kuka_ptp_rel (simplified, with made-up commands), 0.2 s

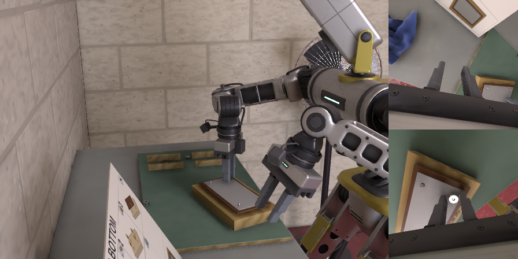R joints 70 37 -74 119 -101 101 118, 361 -110 66, -1 0 -100, -63 -78 0, 25. L joints 45 73 -27 128 -99 89 63, 404 281 165, 39 -17 -90, 23 -93 28, 33. Torso joints 348. Base. Camera 718 1004 585, -21 -93 -31, -97 23 -2

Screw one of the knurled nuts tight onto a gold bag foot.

R: PTP_REL {A1 1.06, A2 0.24, A3 -1.18, A4 0.03, A5 0.57, A6 -0.84, A7 -23.63}
